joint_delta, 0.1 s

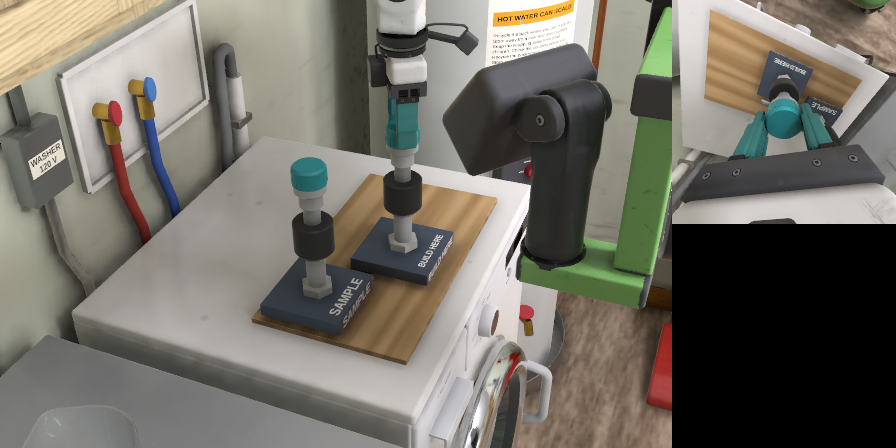R joints 80 111 -97 92 -69 83 157, 745 -251 231, 0 0 -100, -54 84 0, 47. Torso joints 402. Base. Camera 348 756 799, 38 -74 -56, -90 -42 -5

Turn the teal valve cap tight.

R499498491503498491535490 B500500500
